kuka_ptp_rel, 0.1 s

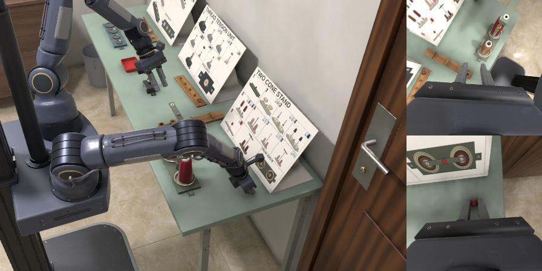R joints 16 70 12 75 98 -21 56, 653 -227 18, 44 0 -90, 0 -100 0, 17. L joints -24 24 -38 114 39 41 75, 450 171 264, 23 -46 -85, -90 -44 0, 29. Torso joints 574. Base. Camera 15 -1174 1302, 31 67 -67, 92 -39 4

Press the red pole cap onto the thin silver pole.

R: PTP_REL {A1 0.42, A2 -1.14, A3 1.08, A4 0.66, A5 1.08, A6 -0.79, A7 -1.92}
R: GRIP(7.5)
